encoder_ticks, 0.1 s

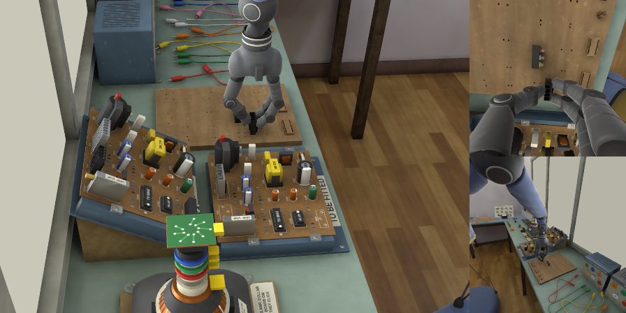R joints 111 27 -126 107 -61 11 -31, 737 -128 819, -1 0 -100, -96 -30 1, 8, tips 0 -15 176, 15 16 178, -15 14 178. Torso joints 610. Base. Camera 623 946 1591, 11 -76 -64, -99 -16 3
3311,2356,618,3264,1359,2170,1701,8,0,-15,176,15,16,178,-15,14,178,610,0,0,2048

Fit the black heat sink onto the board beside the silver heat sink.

3315,2357,620,3265,1357,2174,1701,0,0,-5,171,15,9,175,-15,6,175,610,0,0,2048
